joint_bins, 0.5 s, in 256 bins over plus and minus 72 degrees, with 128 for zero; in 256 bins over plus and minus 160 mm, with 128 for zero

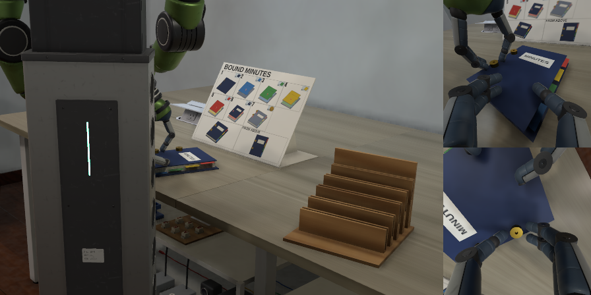R joints -30 12 58 -33 -89 -57, 446 -70 46, -1 4 -100, -5 100 5, 29, tips 0 -24 145, 12 22 146, -12 22 146. L joints -55 -8 51 152 -27 -62, 341 -84 42, 84 -40 -37, -48 -86 -15, 50, tips 0 34 145, 12 -33 147, -12 -33 147. Torso joints 795. Base. Camera -1341 -254 565, 96 -1 -28, -1 -100 2

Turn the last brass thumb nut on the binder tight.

128 122 134 123 154 95 58 128 128 128 128 128 128 128 128 128 128 128 128 128 128 128 107 128 128 128 128 128 128 128 128 128 128 128 128 128
